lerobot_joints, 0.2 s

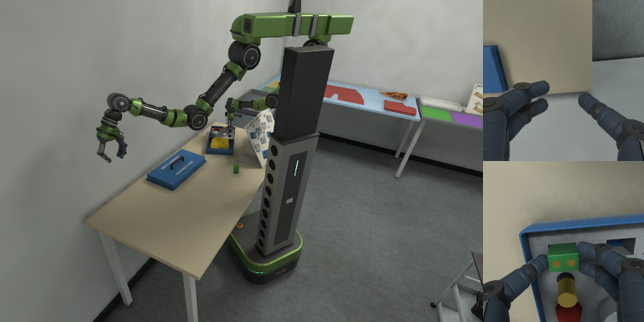R joints -31 25 52 -40 -62 -103, 582 12 64, 0 0 -100, -86 51 0, 30, tips 0 -24 145, 12 23 146, -12 23 146. L joints 93 39 79 -14 -81 -160, 24 871 364, 0 0 -100, -42 91 0, 33, tips 0 25 146, 12 -24 146, -12 -25 147. Torso joints 786. Base. Camera -1053 897 1014, 71 -43 -56, -49 -87 6
{"right_j1.pos": -31.3, "right_j2.pos": 24.5, "right_j3.pos": 52.2, "right_j4.pos": -40.1, "right_j5.pos": -61.8, "right_j6.pos": -103.3, "right_grip.pos": 23, "right_thumb_x.pos": 0.0, "right_thumb_y.pos": -23.7, "right_thumb_z.pos": 144.5, "right_index_x.pos": 11.5, "right_index_y.pos": 22.9, "right_index_z.pos": 146.4, "right_middle_x.pos": -11.5, "right_middle_y.pos": 23.0, "right_middle_z.pos": 146.1, "left_j1.pos": 92.7, "left_j2.pos": 38.9, "left_j3.pos": 79.4, "left_j4.pos": -14.3, "left_j5.pos": -80.9, "left_j6.pos": -160.3, "left_grip.pos": 26, "left_thumb_x.pos": 0.0, "left_thumb_y.pos": 25.5, "left_thumb_z.pos": 145.5, "left_index_x.pos": 11.5, "left_index_y.pos": -24.0, "left_index_z.pos": 146.2, "left_middle_x.pos": -11.5, "left_middle_y.pos": -24.6, "left_middle_z.pos": 146.8, "t1.pos": 786.1, "forward.pos": 0.0, "left.pos": 0.0, "turn_left.pos": 0.0}

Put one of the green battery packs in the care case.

{"right_j1.pos": -31.3, "right_j2.pos": 24.8, "right_j3.pos": 51.3, "right_j4.pos": -40.4, "right_j5.pos": -61.3, "right_j6.pos": -102.7, "right_grip.pos": 12, "right_thumb_x.pos": 0.0, "right_thumb_y.pos": -17.4, "right_thumb_z.pos": 142.4, "right_index_x.pos": 11.5, "right_index_y.pos": 15.8, "right_index_z.pos": 144.5, "right_middle_x.pos": -11.5, "right_middle_y.pos": 17.0, "right_middle_z.pos": 144.3, "left_j1.pos": 92.7, "left_j2.pos": 38.9, "left_j3.pos": 79.4, "left_j4.pos": -14.3, "left_j5.pos": -80.9, "left_j6.pos": -160.3, "left_grip.pos": 26, "left_thumb_x.pos": 0.0, "left_thumb_y.pos": 25.6, "left_thumb_z.pos": 145.5, "left_index_x.pos": 11.5, "left_index_y.pos": -24.1, "left_index_z.pos": 146.1, "left_middle_x.pos": -11.5, "left_middle_y.pos": -24.5, "left_middle_z.pos": 146.9, "t1.pos": 786.1, "forward.pos": 0.1, "left.pos": -0.1, "turn_left.pos": 0.0}
